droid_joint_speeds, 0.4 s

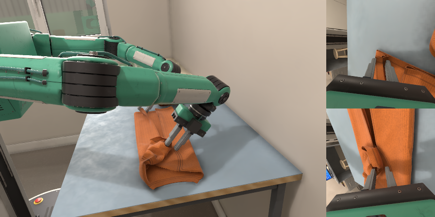R joints 87 35 -108 66 -62 105 -57, 594 -299 37, -64 5 -77, 76 -5 -64, 25. L joints 81 12 -98 68 117 -103 -37, 545 33 32, -65 5 -76, 76 -5 -65, 26. Torso joints 535. Base. Camera 461 -898 428, 17 90 -40, 97 -22 -9

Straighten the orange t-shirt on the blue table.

[0.05, 0.03, 0.02, 0.06, 0.01, 0.02, 0.04, 0.58, 0.04, 0.03, 0.03, 0.06, 0.01, -0.02, 0.05, 0.63, 0.000, 0.000, 0.000, 0.000]
